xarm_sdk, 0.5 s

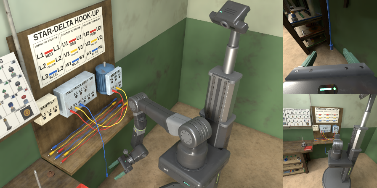R 198 -460 472, 85 -32 -42, -35 -94 -1, 90. Base. Camera 939 465 1903, -60 -56 -57, -68 73 0
arm.set_servo_cartesian([197.8, -459.6, 471.8, -178.8, -65.1, -21.8])
arm.set_gripper_position(698)
base.move(0.0, 0.0, 0.0)

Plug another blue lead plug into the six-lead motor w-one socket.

arm.set_servo_cartesian([205.5, -466.4, 469.4, -180.5, -65.3, -20.8])
arm.set_gripper_position(389)
base.move(0.0, -0.2, 0.0)
